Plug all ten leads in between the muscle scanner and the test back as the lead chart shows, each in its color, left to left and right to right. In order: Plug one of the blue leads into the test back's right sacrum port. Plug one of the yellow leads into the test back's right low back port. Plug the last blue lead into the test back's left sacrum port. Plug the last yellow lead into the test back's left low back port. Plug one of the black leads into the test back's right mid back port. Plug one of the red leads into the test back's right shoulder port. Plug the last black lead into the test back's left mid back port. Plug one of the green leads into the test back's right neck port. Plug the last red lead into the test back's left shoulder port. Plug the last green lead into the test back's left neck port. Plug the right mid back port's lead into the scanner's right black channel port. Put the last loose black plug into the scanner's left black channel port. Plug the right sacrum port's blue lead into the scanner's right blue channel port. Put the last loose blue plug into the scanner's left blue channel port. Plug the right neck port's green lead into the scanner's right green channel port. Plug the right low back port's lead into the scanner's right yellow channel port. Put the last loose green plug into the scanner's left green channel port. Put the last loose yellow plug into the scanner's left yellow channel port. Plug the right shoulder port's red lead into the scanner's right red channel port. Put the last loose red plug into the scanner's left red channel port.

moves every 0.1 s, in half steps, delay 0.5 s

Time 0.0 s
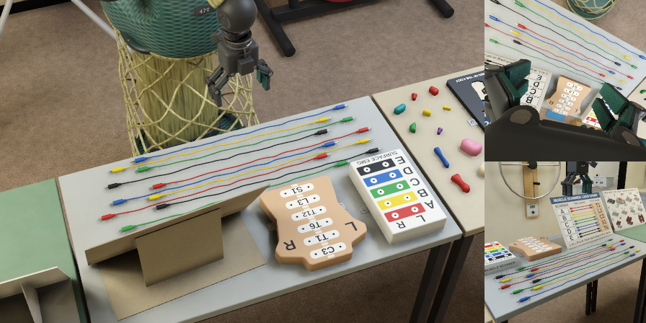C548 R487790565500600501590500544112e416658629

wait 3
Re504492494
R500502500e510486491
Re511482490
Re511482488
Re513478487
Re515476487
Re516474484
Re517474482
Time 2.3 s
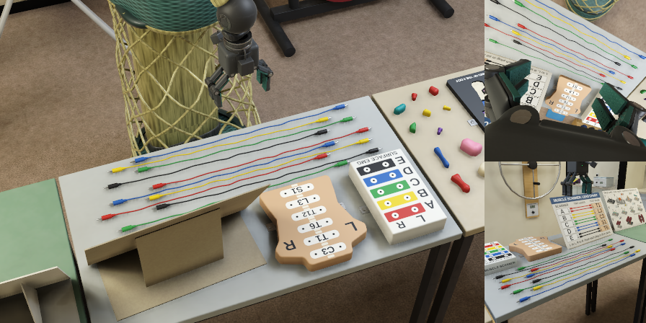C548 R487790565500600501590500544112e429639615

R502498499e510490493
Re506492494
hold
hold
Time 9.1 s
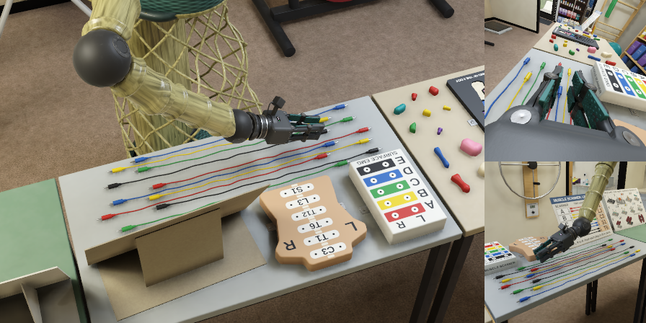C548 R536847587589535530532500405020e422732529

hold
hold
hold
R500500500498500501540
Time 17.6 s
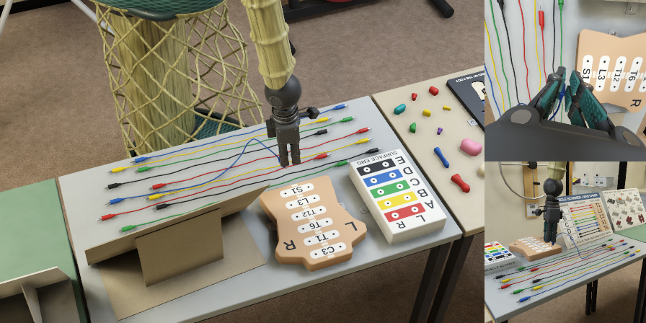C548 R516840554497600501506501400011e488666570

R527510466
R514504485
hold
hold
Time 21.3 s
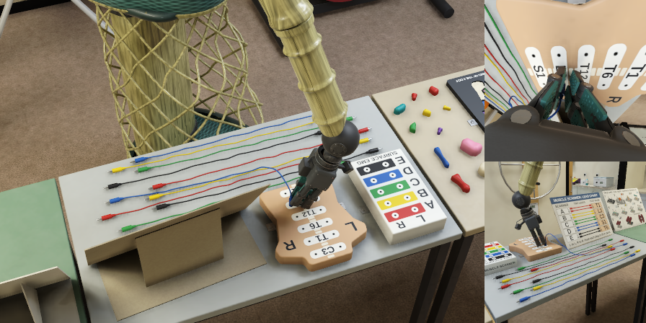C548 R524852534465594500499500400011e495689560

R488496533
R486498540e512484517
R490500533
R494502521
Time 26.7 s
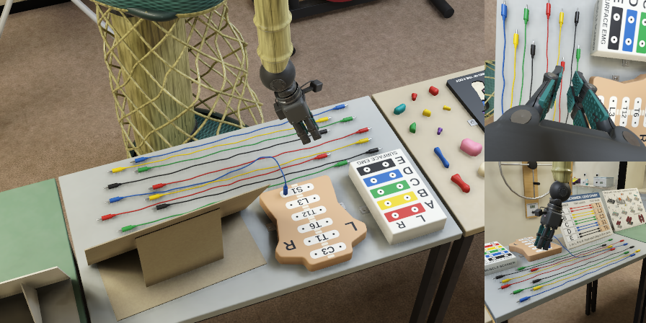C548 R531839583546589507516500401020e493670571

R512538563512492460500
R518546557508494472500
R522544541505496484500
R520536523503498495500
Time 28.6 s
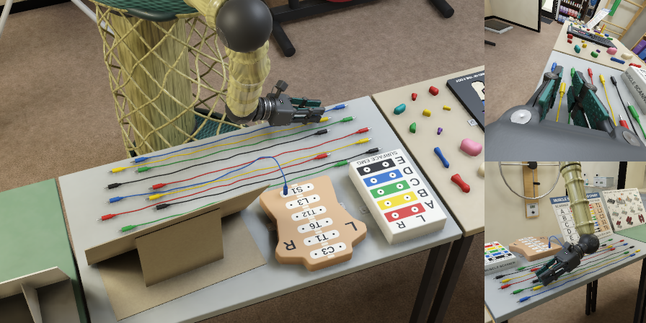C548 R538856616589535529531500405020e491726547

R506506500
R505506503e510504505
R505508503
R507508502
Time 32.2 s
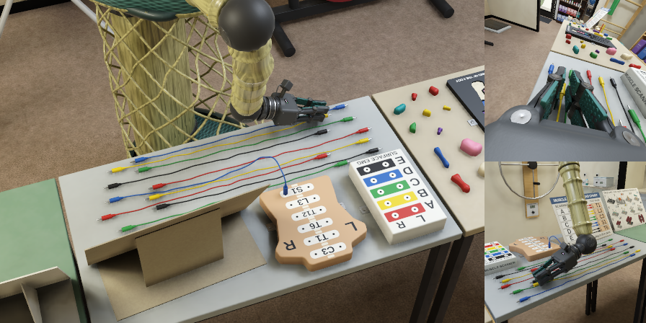C548 R540852615589537527529500404011e489718547

R475460416487512550500e492356585
R471466402487512557500e487372584
R467472391489512563500e483398573
R466480383489514564500e484432549
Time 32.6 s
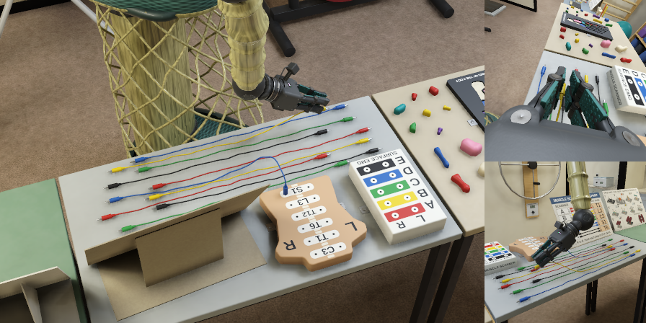C548 R538838606578559521525501403011e486686556

R466490381489514564500
R468500380491514564500e506498506
R472506381493514563500e528522497
R480516385495512563500e548550487
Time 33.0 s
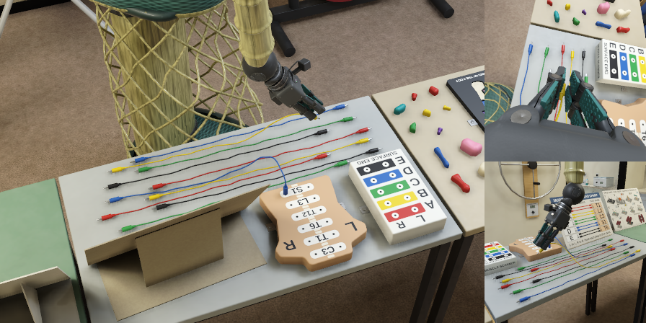C548 R532830587552585510517501402011e481660570

R488532386495512563500e572578481
R498548398496510552500e568598470
R509560424497506530500e539598458
R511562450498502513500
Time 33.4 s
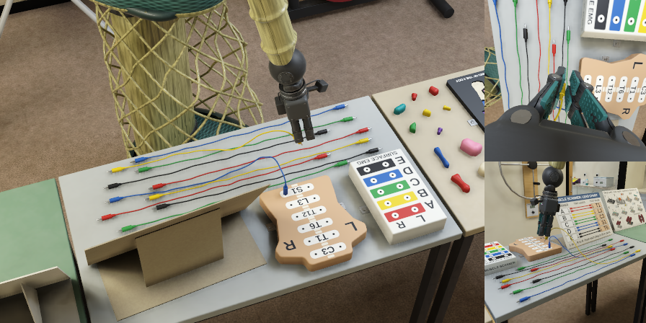C548 R524828562508600501507501400011e479659571

R507552475
R506536492
R504516499
R502504499
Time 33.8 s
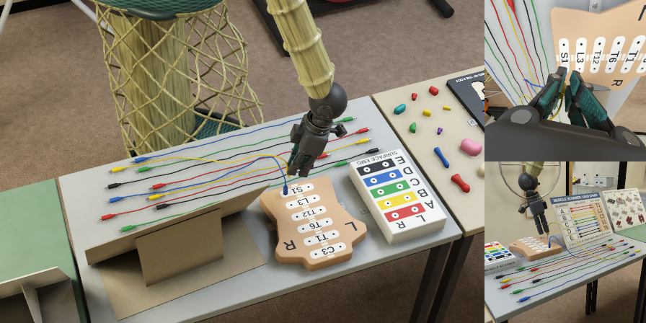C548 R523836539468595501499501400011e490677563

hold
hold
hold
hold
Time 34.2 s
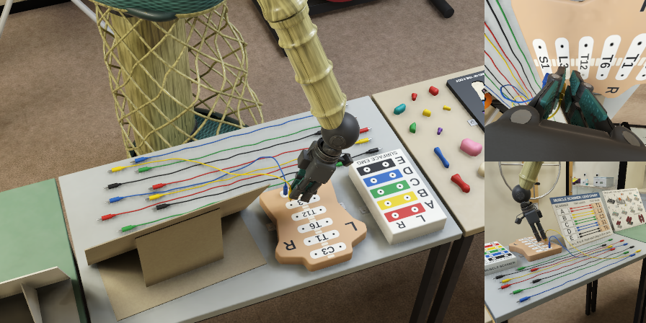C548 R524846534465594501499500400011e493686560

hold
R501502502499500503500
R501506504
R501510504
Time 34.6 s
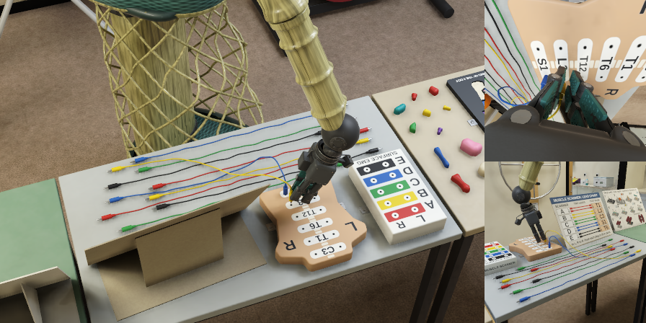C548 R524847534465594500499500400011e493686560

R501510502
R500510500
R500510500
R501510502
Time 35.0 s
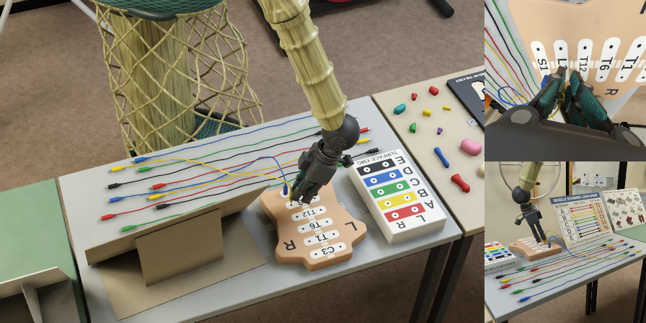C548 R524847534464593500499499400011e494687561

R501510502
R501512502
R500512500
R498514501
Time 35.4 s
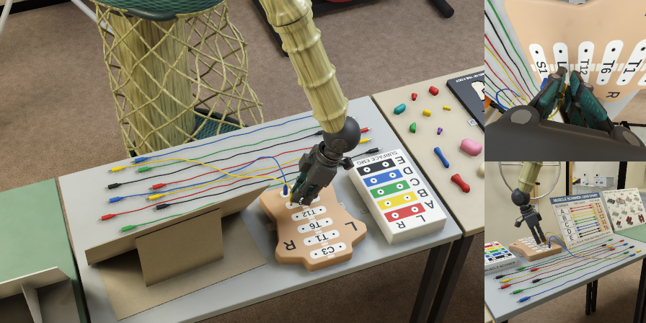C548 R524849534464593500499499400011e495689560

R498516501499500498500
R498518501
R500516500
R500500500
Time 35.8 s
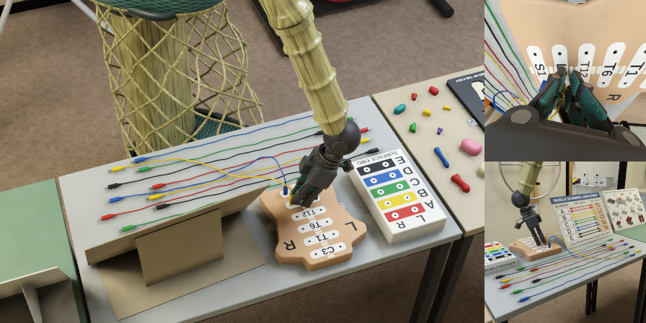C548 R524851534463593500499499400011e496690560

hold
hold
hold
hold
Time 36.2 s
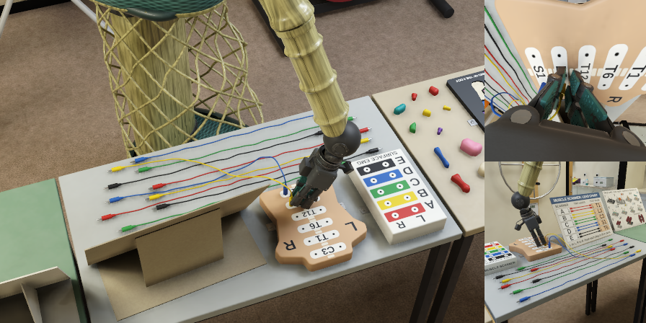C548 R524852534463593499499499400011e497691560

hold
R500500500500500500514
R501500502500500500509
hold
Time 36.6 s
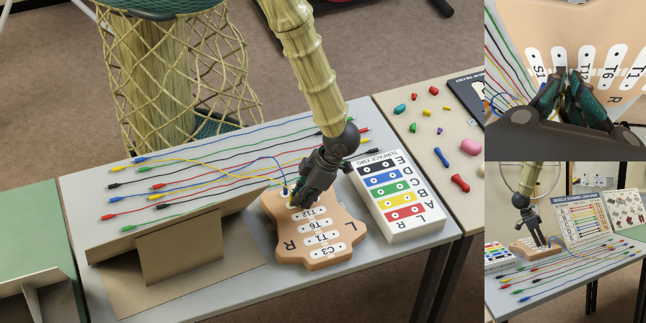C548 R524852534464593500499499400011e496691560

hold
R505490503
R516472505
R528454521499500498500
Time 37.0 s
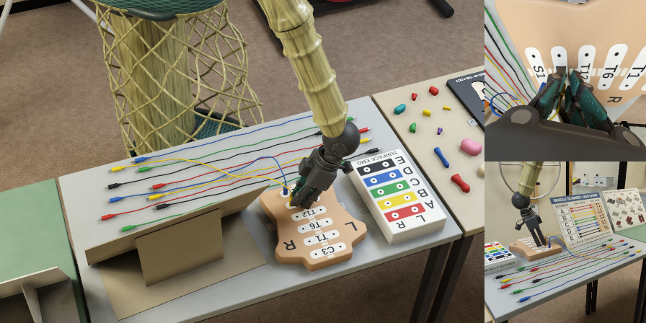C548 R524852534464593500499499400017e496691560

R536442545500500494500
R535448569500496481500e489434531
R530462587500490462500
R524476600502488449500
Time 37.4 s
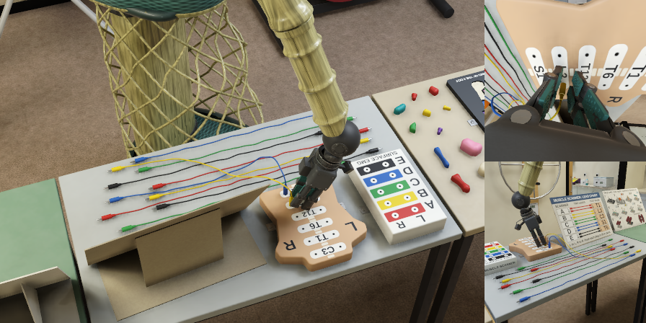C548 R525851534464593500499499400020e495689560

R519488603505488444500
R515496600506488446500
R514502596506488448500
R514504594509488449500e546488546
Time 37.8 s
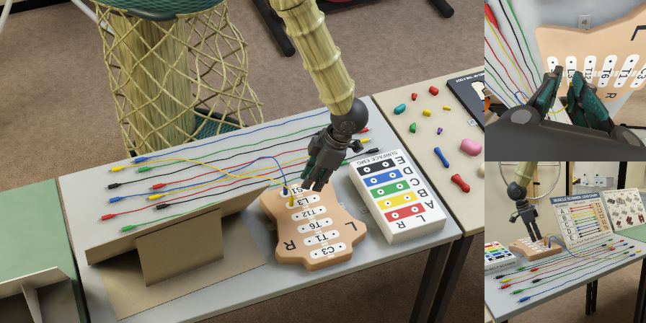C548 R533840545474597498501499400020e492675566

R512506597509488449500e545510528
R510510596510488446500e539536502
R509516598511486444500e514566460
R512518603513486443500e495594426
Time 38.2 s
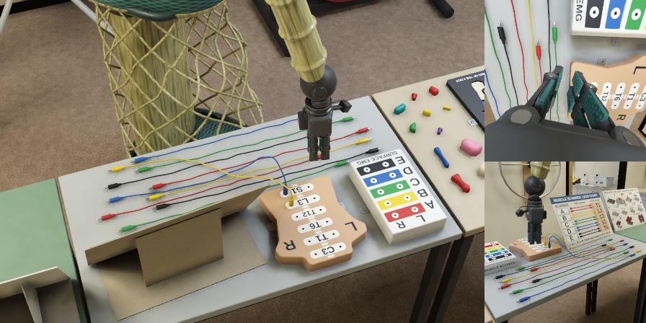C548 R537838567515599500510499401020e493665574

R514520603515486443500e493620414
R515522600515486443500e496642415
R517526598516488446500e499656427
R517530593518488450500
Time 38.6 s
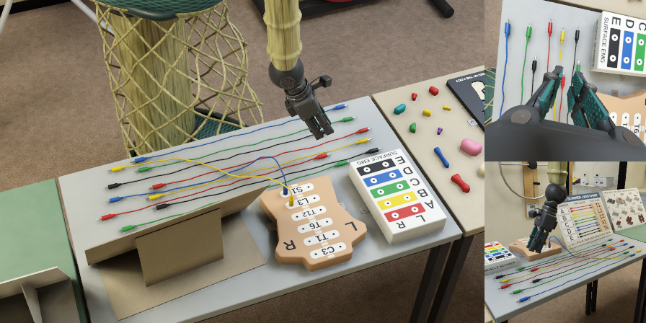C548 R540839588551586509519500402020e501671576

R519536580513490462500
R523542566506496479500
R524542547503498491500
R522536529
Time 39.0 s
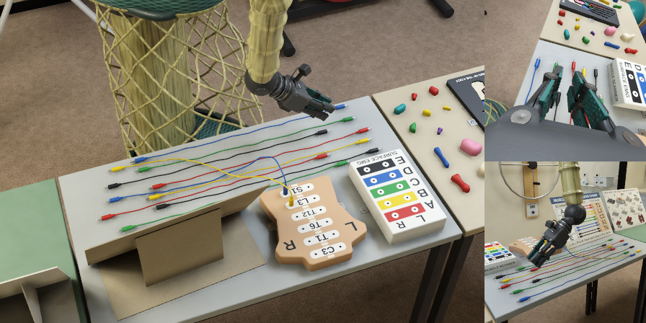C548 R543844611579557523528500404020e501699560

R514522510
hold
hold
R501500502
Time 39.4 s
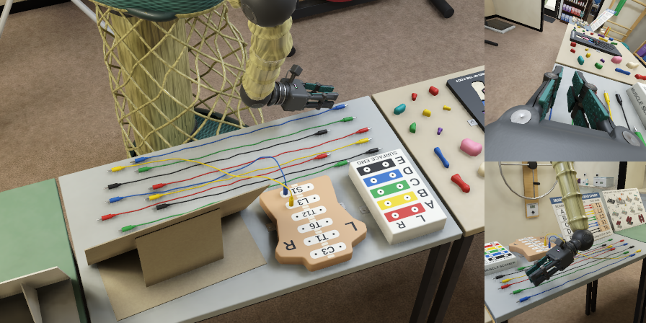C548 R548851627588536531533500406020e506723558

hold
hold
R502500499
R504504499e509502508
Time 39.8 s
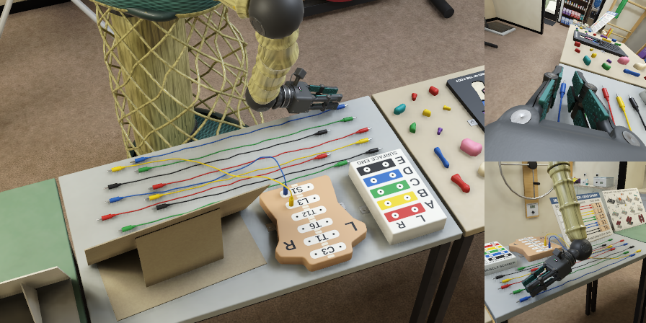C548 R551855629588535531533500406020e507726558

R508506499e509504508
R509508501
R506508500
R504506501
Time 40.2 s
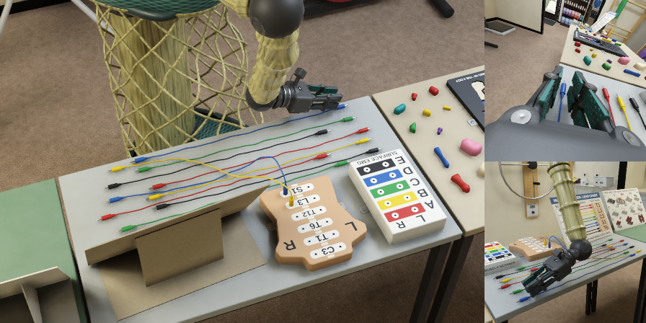C548 R551855629588535531533500406020e508726558

R505506503
R505508503
R504508501
R504506501
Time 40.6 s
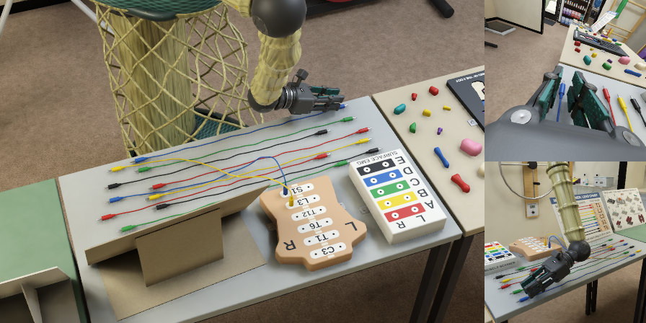C548 R552857629588535531533500406020e509727559

R507506502
R507508502
R505508503
R500500500
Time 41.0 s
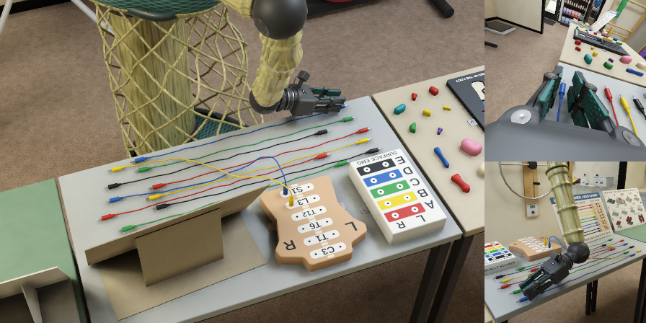C548 R553858629588535531533500406020e510729560

hold
hold
hold
hold
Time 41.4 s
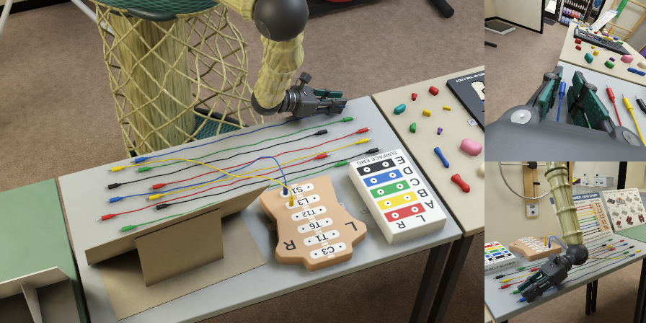C548 R554860629588535531533500406020e510730560

hold
R500500500500500500480
hold
hold
hold
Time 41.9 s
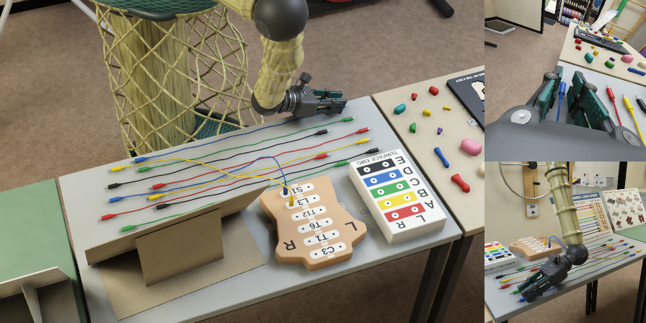C548 R554860629588535531533500406020e510730560

R501498502
R500480500
R498456494499502503500
R493438483494504514500e469412489
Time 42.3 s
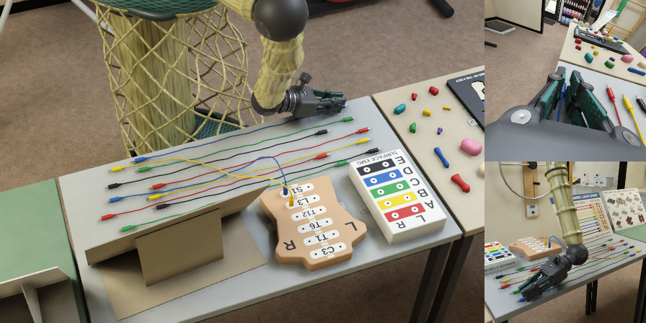C548 R554860629588535531533500406011e510730560

R489430472490506528500
R481438456490508539500
R477452442487510544500
R471466430484512549500
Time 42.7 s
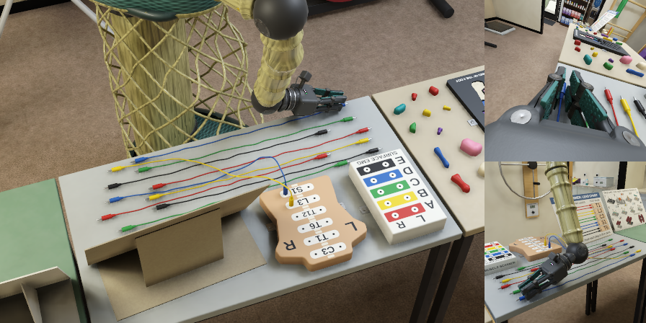C548 R554855628588536530532500405011e509725560

R463480417484512556500
R456490409486514559500e508380590
R455498407488514561500e531402608
R459504404489514563500e542430604
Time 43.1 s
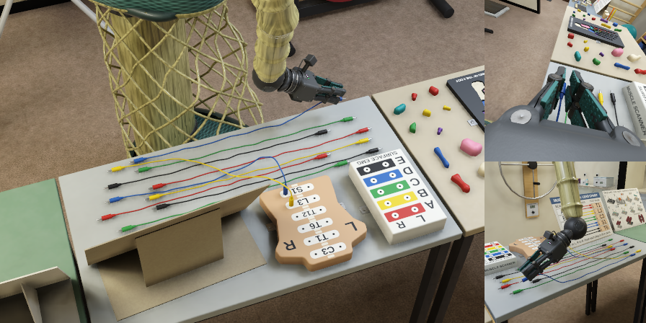C548 R550842619577559522527501404011e503695564

R462508403489514563500e524462562
R466510402491514562500
R471512402492514559500
R479510402493512557500
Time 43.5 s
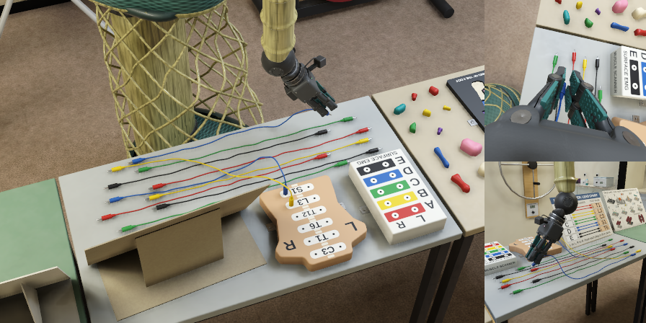C548 R541840600548587510518501402011e504669581

R490510404495512556500
R499510406497512556500
R509512411498508540500e504568453
R516514419499504521500e490560451
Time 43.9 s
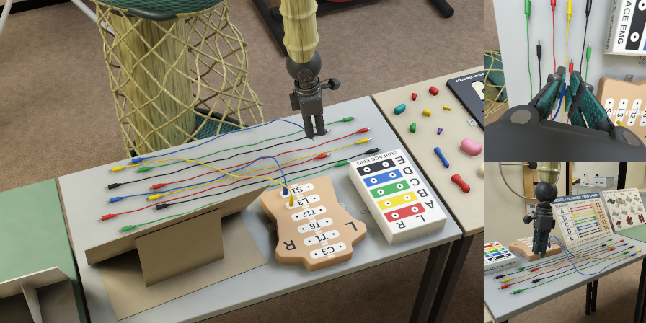C548 R533842579505600501508501400011e503666583

R515514436499502509500
R513512456
R510506480
R504500494
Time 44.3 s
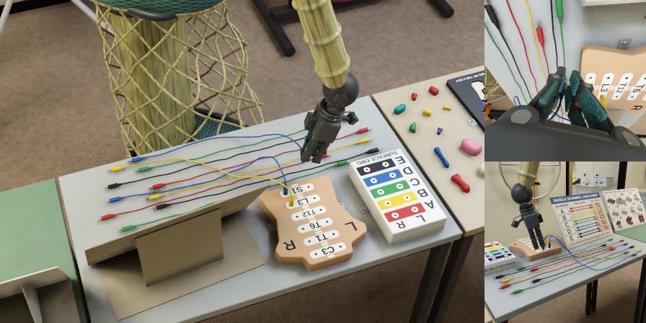C548 R533844559468595501500501400011e502678572

hold
hold
hold
hold
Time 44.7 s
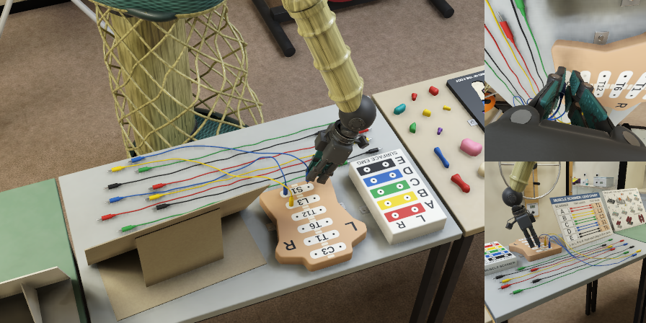C548 R535846549465594501499501400011e501686567

R501504502498500501500
R500508500499500503500
R500510500
R500512500
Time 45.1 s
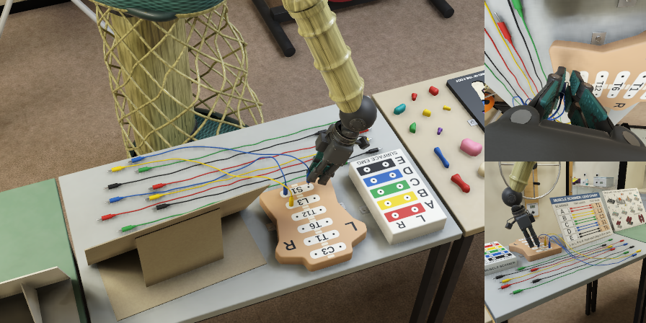C548 R535846549465594501499500400011e501685567

R500510500
R500510500
R500512500
R500512500
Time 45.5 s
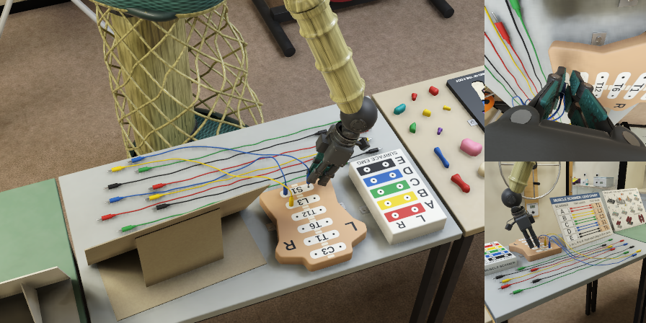C548 R535848549464593500499500400011e502687567

R500512500
R500512500
R498516501
R498518501
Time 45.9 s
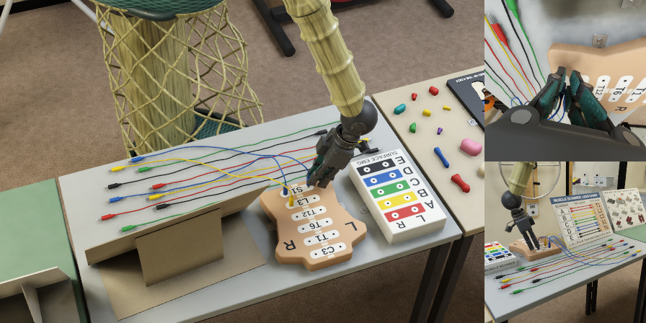C548 R536850549464593500499500400011e503689567

R497518499
R500500500500500500500
R500500500499500498500
hold
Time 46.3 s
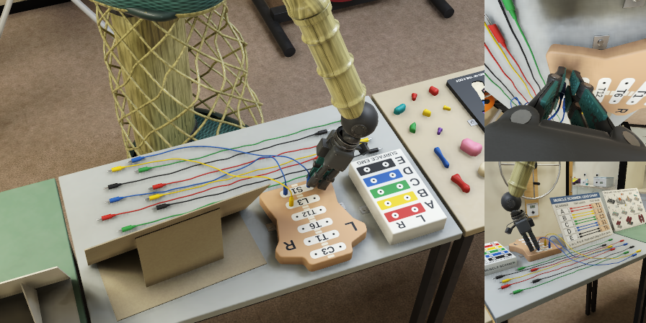C548 R536852549463593500499499400011e504691566

hold
hold
hold
R500500500499500498515
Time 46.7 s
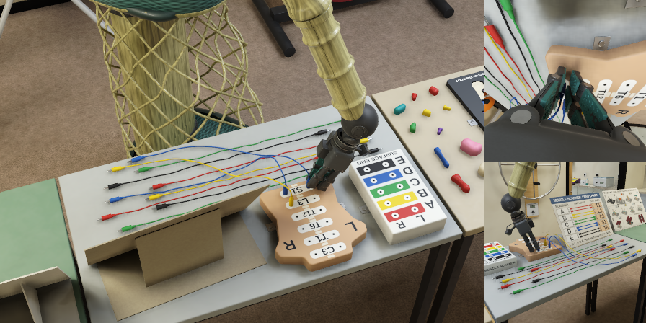C548 R536852549463593500498500400011e504691566

R500500500501500497509
R498500501
hold
R500498500
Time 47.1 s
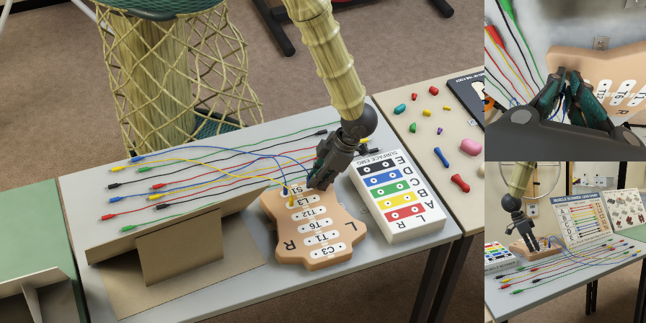C548 R536852549463593500498499400011e504691566

R511482503
R523464505499498498500
R532450515500496485500
R538446526499494471500e462436506
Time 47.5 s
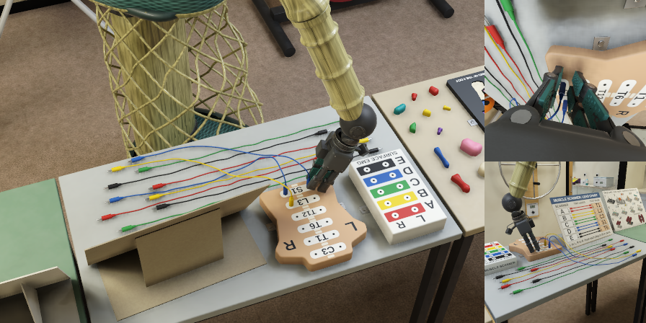C548 R535852549464593501498500400020e503691566

R535452537501490458500e448432502
R530466547502488447500e440440496
R526482555504488442500e448454494
R524492562506488441500
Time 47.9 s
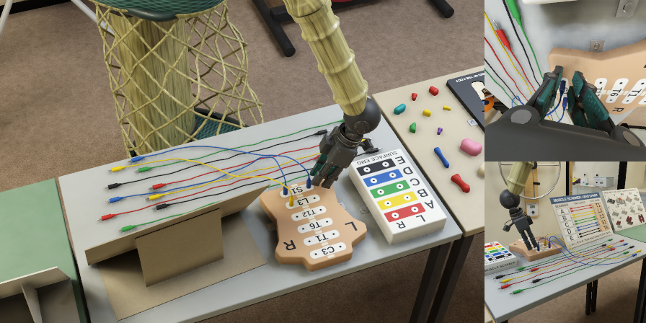C548 R540846550469595500500500400020e501685567

R523502564509488443500
R521508565509488443500
R518512563511488442500e511524490
R518516562511486442500e496552461
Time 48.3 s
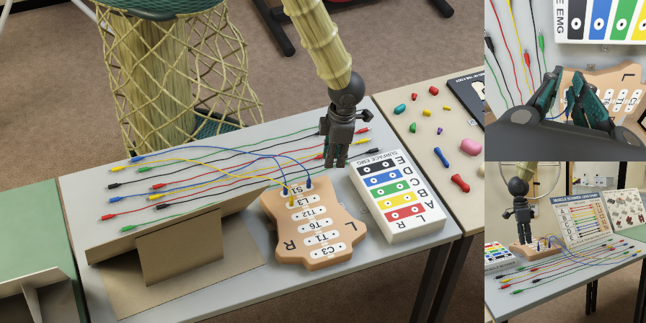C548 R547838559505600500508499400020e490672567

R517522558513486441500
R517528558515488443500
R520530555515488443500
R523532551516488444500
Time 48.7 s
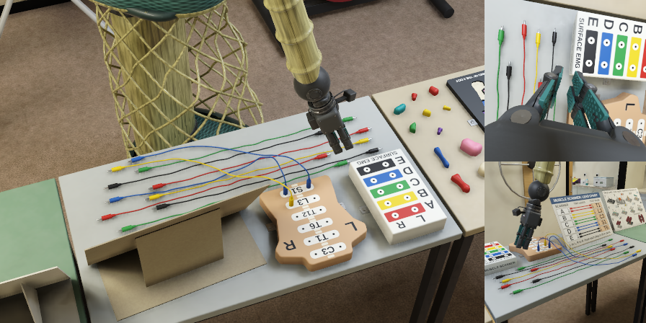C548 R552839573546588508517500401020e491672568

R525538545514488453500
R526544536511492463500
R524542524508496479500
R521536514504498492500
